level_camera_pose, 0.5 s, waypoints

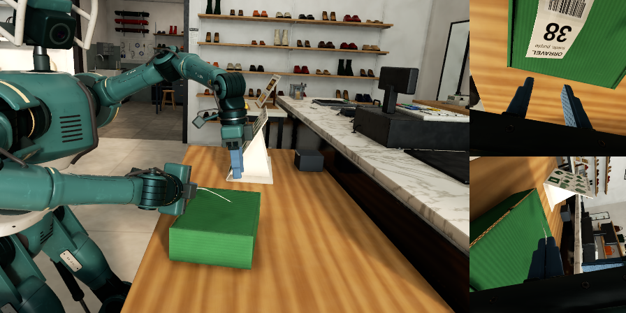R -91 315 848, 30 29 91, 10 -96 27, 0. L 22 270 860, 15 99 -2, 13 0 99, 41. Base. Camera 484, 1 26 96, 100 -5 0
R477579462530529591510404527000 L505567465515599498513500599041 B500500500

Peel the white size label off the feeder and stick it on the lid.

L505567465515599498514499599035
